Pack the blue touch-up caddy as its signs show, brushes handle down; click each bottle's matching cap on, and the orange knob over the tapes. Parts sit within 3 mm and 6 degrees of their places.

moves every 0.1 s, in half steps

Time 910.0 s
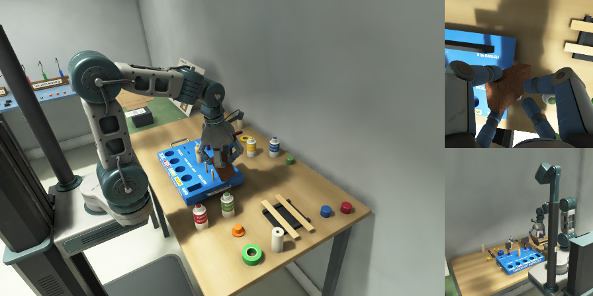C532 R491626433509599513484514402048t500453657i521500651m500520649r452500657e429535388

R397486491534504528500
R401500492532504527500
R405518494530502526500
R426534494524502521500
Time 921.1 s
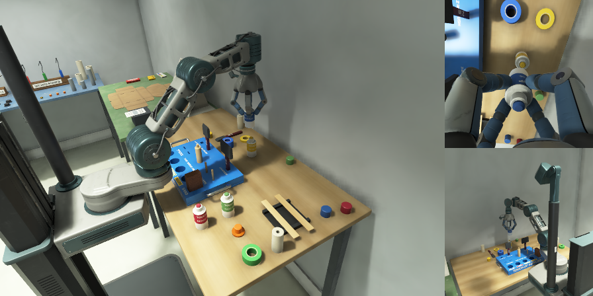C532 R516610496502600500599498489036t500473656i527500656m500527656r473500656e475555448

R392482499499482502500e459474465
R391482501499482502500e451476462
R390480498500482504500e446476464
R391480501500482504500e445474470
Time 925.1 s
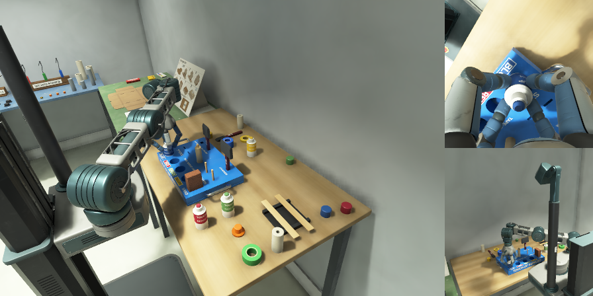C532 R428647498501600499592499539038t500471656i528500656m500528657r471500656e431590440

Rt500497500i503500500m500503500r497500500
hold
hold
hold
R500496500t500499500i502500500m500502500r499500500
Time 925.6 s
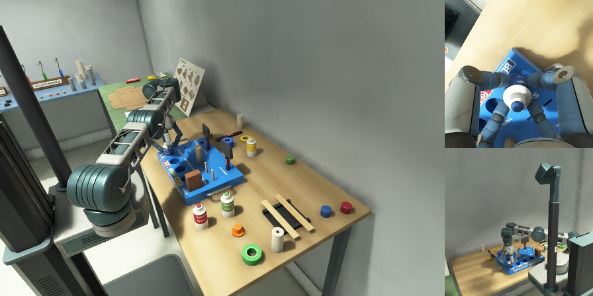C532 R428647498501600499592499539044t500469656i531500656m500531657r468500657e431591440

R500472496
R502442494503500499500
R510416498t500498500i502500500m500503500r498500500e503420484
R522404501500500500500t500497501i503500501r497500501e512404481
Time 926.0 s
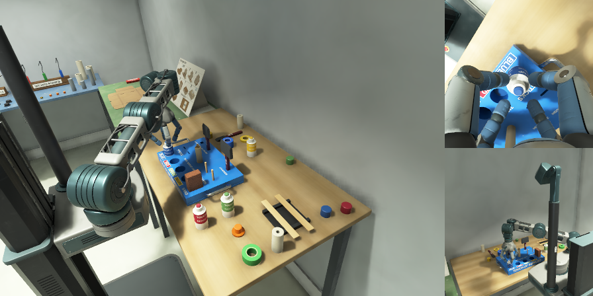C532 R429636498502600501592498539047t500467656i533500656m500533657r467500657e431581438

R539404499t500497501i503500501m500503501
R556414500r498500501
R576430500500502500500
R591448502t500499500r499500500
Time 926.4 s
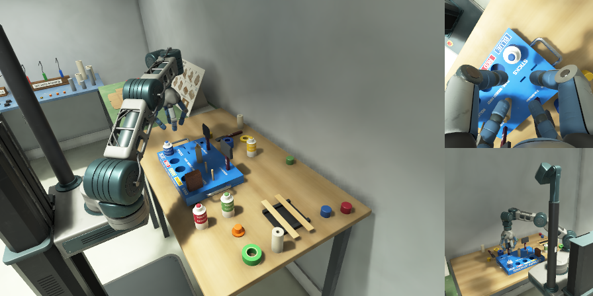C532 R438619498502600500592498539052t500465657i535500657m500536657r465500658e439562435

R600468501500502500500i501500500
R604482501500502500500
R608492503500502500500
R608498503500502500500
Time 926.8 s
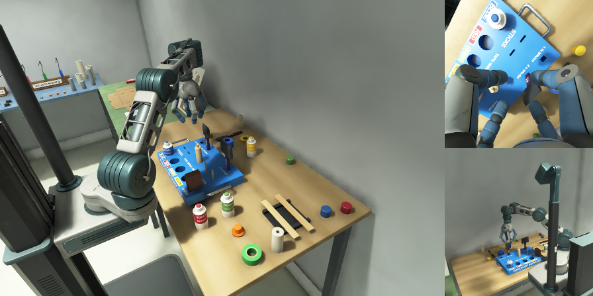C532 R459613498501600500593499538054t500464657i536500657m500536658r464500658e450557435

R608500501500504500500
R608498501
R608498501
R608502503501502498500
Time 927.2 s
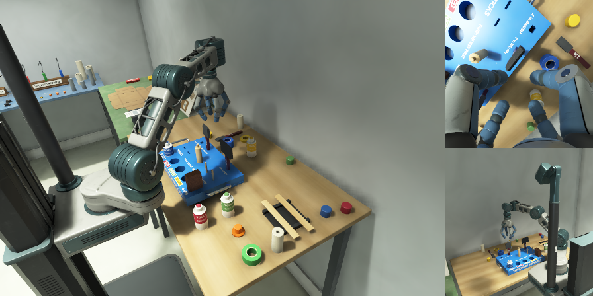C532 R485613499500600500593500536054t500464657i536500657m500536658r464500658e461557438

R608506501501504498500
R608514501
R603528503501502498500
R595544502501502498500
